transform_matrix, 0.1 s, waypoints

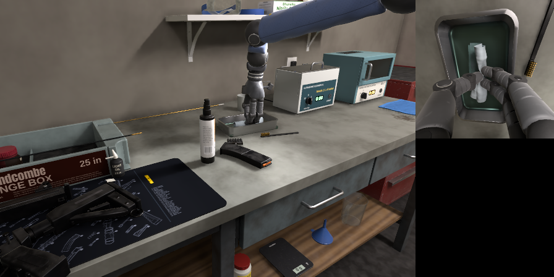R 1007 -628 39, 9 -6 -99, -77 63 -10, 0, tips 0 -16 176, 15 2 176, -15 1 178. Camera 539 365 419, 52 -76 -39, -83 -56 -1
matrix: -0.629 -0.773 0.089 1.007 -0.778 0.626 -0.055 -0.628 -0.013 -0.104 -0.994 0.039; gripper: 0.000; thumb: 0.000 -0.016 0.176; index: 0.015 0.002 0.176; middle: -0.015 0.001 0.178

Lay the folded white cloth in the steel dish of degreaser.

matrix: -0.630 -0.771 0.092 1.008 -0.777 0.627 -0.060 -0.627 -0.012 -0.109 -0.994 0.039; thumb: 0.000 -0.014 0.175; index: 0.015 0.001 0.175; middle: -0.015 -0.001 0.177
